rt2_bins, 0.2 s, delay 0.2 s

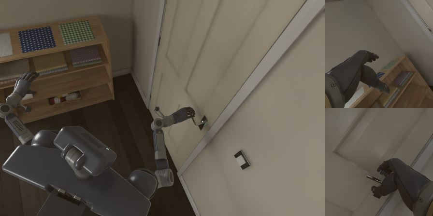R 656 -294 1036, 56 -52 -64, 47 -44 77, 50, tips 15 14 125, 21 81 126, 4 78 126, -12 78 122, -27 78 109. L 416 611 1096, 76 7 -64, -64 -6 -77, 96, tips 15 12 123, 21 -106 124, 4 -106 125, -13 -107 122, -28 -104 102. Camera -106 -236 2247, 52 7 -85, 36 -92 13

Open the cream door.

0 129 126 116 122 133 128 204 128 134 128 128 124 128 128 127 128 128 125 128 128 128 128 128 128 128 128 128 128 0 128 128 128 128 128 128 128 128 128 128 128 128 128 128 128
